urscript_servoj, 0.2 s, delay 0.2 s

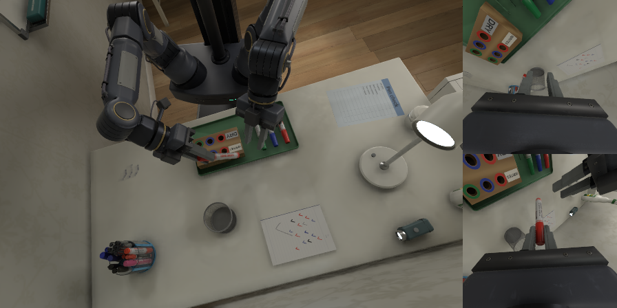R joints -41 46 -40 50 47 81 6, 573 73 210, 10 65 -75, -9 76 64, 16. L joints 21 9 36 94 -23 54 -12, 511 189 166, 48 -19 -86, 49 87 8, 29. Torso joints 277. Base. Camera 776 246 774, -35 -18 -92, -6 98 -17
servoj([-0.7226, 0.8089, -0.7032, 0.8738, 0.8233, 1.4217, 0.1112]) # right
rq_move(218) # right
servoj([0.3626, 0.1525, 0.6366, 1.6447, -0.3997, 0.9401, -0.2100]) # left
rq_move(187) # left
set_torso([0.277])
set_base([0.000, 0.000, 0.0000])

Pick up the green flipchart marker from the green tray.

servoj([-0.9188, 0.7164, -0.7906, 1.0575, 0.6464, 1.3481, -0.0830]) # right
rq_move(255) # right
servoj([0.2961, -0.0544, 0.6321, 1.9074, -0.4668, 0.9183, 0.2542]) # left
set_torso([0.278])
set_base([0.000, 0.000, 0.0001])
